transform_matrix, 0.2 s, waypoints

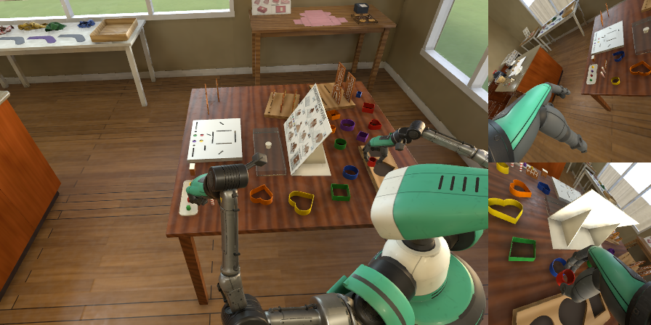R 422 -414 150, 0 2 -100, 98 21 0, 27, tips 15 25 124, 24 67 126, 6 67 125, -10 43 56, -22 41 51. L 472 363 421, 0 0 -100, -100 0 0, 96, tips 15 12 123, 24 -105 124, 6 -106 125, -10 -40 66, -21 -39 59. Base. Camera 26 607 1033, 58 -46 -68, -64 -77 -3
right matrix: -0.207 0.978 0.000 0.422 0.978 0.207 0.016 -0.414 0.016 0.003 -1.000 0.150; gripper: 0.027; thumb: 0.015 0.025 0.124; index: 0.024 0.067 0.126; middle: 0.006 0.067 0.125; ring: -0.010 0.043 0.056; little: -0.022 0.041 0.051
left matrix: -0.001 -1.000 -0.001 0.472 -1.000 0.001 0.000 0.363 0.000 0.001 -1.000 0.421; gripper: 0.096; thumb: 0.015 0.012 0.123; index: 0.024 -0.105 0.124; middle: 0.006 -0.106 0.125; ring: -0.010 -0.040 0.066; little: -0.021 -0.039 0.059
base: 0.000 0.000 0.000

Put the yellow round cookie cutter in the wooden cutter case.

right matrix: -0.207 0.978 -0.001 0.423 0.978 0.207 0.015 -0.414 0.015 0.003 -1.000 0.150; gripper: 0.012; thumb: 0.016 0.036 0.122; index: 0.023 0.062 0.124; middle: 0.006 0.062 0.124; little: -0.021 0.041 0.051
left matrix: -0.001 -1.000 -0.002 0.473 -1.000 0.001 -0.001 0.364 0.001 0.002 -1.000 0.421; index: 0.023 -0.106 0.124; ring: -0.010 -0.040 0.067; little: -0.021 -0.039 0.060
base: -0.009 -0.023 0.017
